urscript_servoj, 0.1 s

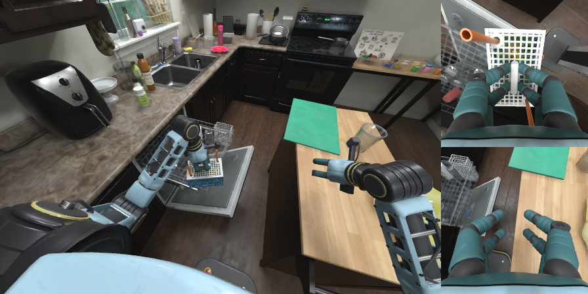R joints 16 33 -16 129 28 -91 112, 513 -198 496, 63 13 -77, 20 -98 0, 30, tips 19 -23 131, 19 23 131, -19 23 131, -19 -23 131. L joints 14 20 -9 112 34 -113 49, 447 218 387, 8 -16 -98, -90 -44 0, 5, tips 18 11 130, 19 -10 130, -19 -11 131, -19 10 131. Torso joints 841. Base. Head 20 49. Camera 131 30 923, 62 23 -75, 34 -94 0
servoj([0.2845, 0.5673, -0.2729, 2.2494, 0.4893, -1.5869, 1.9627]) # right
rq_move(187) # right
set_thumb([0.019, -0.023, 0.131]) # right
set_index([0.019, 0.023, 0.131]) # right
set_middle([-0.019, 0.023, 0.131]) # right
set_ring([-0.019, -0.023, 0.131]) # right
servoj([0.2447, 0.3567, -0.1623, 1.9618, 0.5873, -1.9765, 0.8473]) # left
rq_move(244) # left
set_thumb([0.018, 0.011, 0.130]) # left
set_index([0.019, -0.010, 0.130]) # left
set_middle([-0.019, -0.011, 0.131]) # left
set_ring([-0.019, 0.010, 0.131]) # left
set_torso([0.841])
set_base([0.000, 0.000, 0.0000])
set_head([0.3521, 0.8497])

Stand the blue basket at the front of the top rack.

servoj([0.2739, 0.5731, -0.2618, 2.2570, 0.4957, -1.5830, 1.9609]) # right
servoj([0.2447, 0.3549, -0.1663, 1.9713, 0.5843, -1.9828, 0.8542]) # left
rq_move(255) # left
set_thumb([0.018, -0.015, 0.116]) # left
set_index([0.019, 0.031, 0.094]) # left
set_middle([-0.019, 0.030, 0.098]) # left
set_ring([-0.019, -0.028, 0.102]) # left
set_base([0.019, 0.021, 0.0205])
set_head([0.3502, 0.8495])
